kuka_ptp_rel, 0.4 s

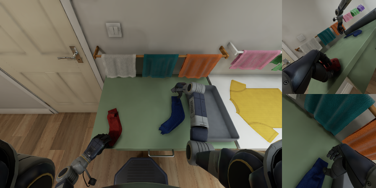R joints 14 22 -5 72 11 -58 -15, 579 -262 878, 0 0 -100, 100 5 0, 37, tips 15 21 124, 21 73 125, 4 73 125, -13 73 122, -28 76 109. L joints -8 -40 24 84 119 -55 -129, 266 197 827, 50 -32 -80, -67 44 -60, 16, tips 16 -32 123, 21 -63 125, 4 -64 125, -13 -60 122, -28 -62 109. Torso joints 709. Base. Head 0 55. Camera 104 0 1559, 57 0 -82, 0 -100 0

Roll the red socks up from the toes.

R: GRIP(37.1)
L: PTP_REL {A1 0.20, A2 0.30, A3 0.10, A4 -0.79, A5 0.56, A6 -0.94, A7 -0.61}
L: GRIP(19.9)
L: SET_thumb({thumb_x -0.3, thumb_y 0.3, thumb_z -0.3})
L: SET_index({index_x 0.0, index_y -0.7, index_z -0.2})
L: SET_middle({middle_x 0.0, middle_y 0.3, middle_z -0.3})
L: SET_ring({ring_x 0.0, ring_y -3.7, ring_z 0.0})
L: SET_little({little_x -0.1, little_y -2.9, little_z 0.0})
